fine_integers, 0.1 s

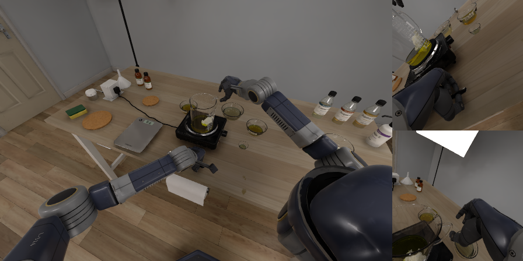R 629 -369 228, 46 18 -87, 87 -29 40, 21, tips 14 22 124, 15 72 125, 6 43 74, -10 41 66, -22 39 59. L 459 -190 -4, 0 -1 -100, -71 71 -1, 1, tips 18 -33 107, 19 -55 108, 6 -44 67, -9 -40 60, -21 -40 54. Camera 108 -32 631, 64 -26 -72, -38 -92 0
62896,-36933,22792,22927,17807,7401,2110,1446,2167,12400,1494,7242,12548,642,4311,7391,-1000,4055,6560,-2163,3942,5933,45944,-18953,-367,-12036,29016,-142,126,1787,-3349,10691,1900,-5512,10827,636,-4438,6712,-942,-4043,6007,-2119,-4028,5413

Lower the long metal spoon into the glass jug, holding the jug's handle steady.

63179,-36907,22382,22878,17922,7417,1828,1446,2467,12400,1494,6942,12548,637,4299,7320,-1007,4027,6592,-2157,3878,5928,45872,-18910,-343,-12109,29192,-220,43,1789,-3850,10391,1974,-5023,10613,636,-4455,6684,-952,-4083,6015,-2084,-4045,5371
